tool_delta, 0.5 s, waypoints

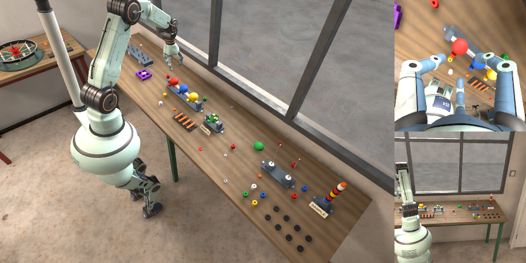R -148 822 1231, 1 100 1, 77 0 -64, 63, tips 0 -39 146, 34 20 146, -34 20 146. Base. Camera 1021, 0 76 64, 100 0 0

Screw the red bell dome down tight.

R501500495500500500499t500500500i500500500m500500500 B500500500
